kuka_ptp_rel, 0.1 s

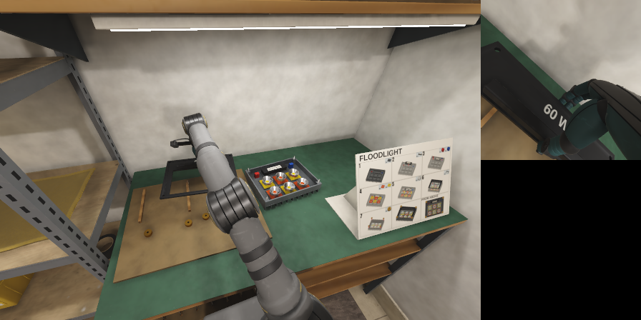R joints -26 43 -29 52 12 61 15, 638 105 148, -14 2 -99, 98 -16 -14, 58, tips 12 5 105, 17 74 105, 3 75 105. Torso joints 495. Base. Camera 22 133 619, 75 -25 -62, -31 -95 0

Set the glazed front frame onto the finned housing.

PTP_REL {A1 -0.07, A2 0.11, A3 -0.02, A4 -0.15, A5 -0.04, A6 0.06, A7 0.11}
GRIP(42.7)
SET_base({forward -1.7, left -29.0, turn_left 0.00})
